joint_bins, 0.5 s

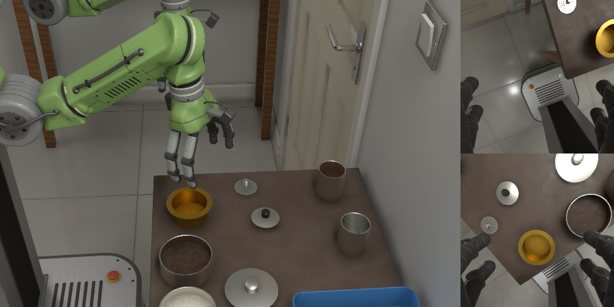R joints 2 -41 74 89 119 148 -115, 410 -211 194, 16 -2 -99, -61 -79 -8, 104, tips 18 -60 147, 18 60 147, -18 60 147, -18 -60 147. L joints -20 -44 86 79 120 155 -155, 380 65 213, 5 -12 -99, -38 -92 9, 126, tips 18 74 147, 18 -74 147, -18 -74 147, -18 74 147. Torso joints 773. Base. Camera 370 -1053 907, 8 76 -64, 100 -9 2

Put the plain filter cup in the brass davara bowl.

135 218 79 70 171 66 117 155 128 137 129 128 119 129 128 119 129 128 137 129 128 128 128 128 128 128 128 255 128 128 128 128 128 128 128 128 128 128 128 128 128 128 128 128
